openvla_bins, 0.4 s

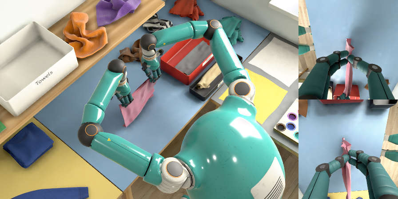R 11 -102 1813, 6 59 80, 75 50 -43, 0, tips 0 -6 144, 12 8 146, -12 7 145. L -114 10 1728, 6 58 81, -75 -51 42, 0, tips 0 7 143, 12 -7 145, -12 -8 145. Base. Camera 1614, -4 -57 -82

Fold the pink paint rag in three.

141 144 133 128 128 128 0 128 128 128 128 128 128 128 128 128 140 144 134 128 128 128 1 128 128 128 128 128 128 128 128 128 128 128 128
